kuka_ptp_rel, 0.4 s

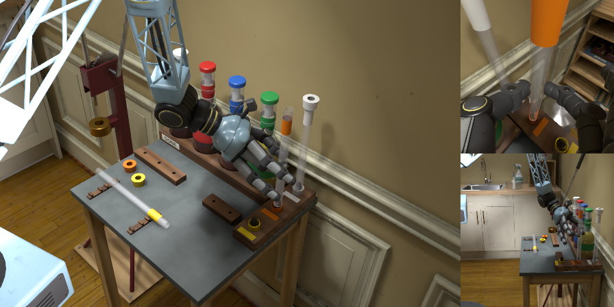R joints 7 46 6 118 -108 58 -109, 718 -236 205, 37 -78 -50, -91 -42 0, 14, tips 0 -20 175, 30 95 176, 0 17 177, -30 95 177. Torso joints 557. Camera -108 -548 935, 68 37 -63, 49 -87 1

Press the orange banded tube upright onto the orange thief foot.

PTP_REL {A1 0.53, A2 1.11, A3 0.63, A4 -0.33, A5 -0.65, A6 0.69, A7 0.62}
GRIP(0.0)
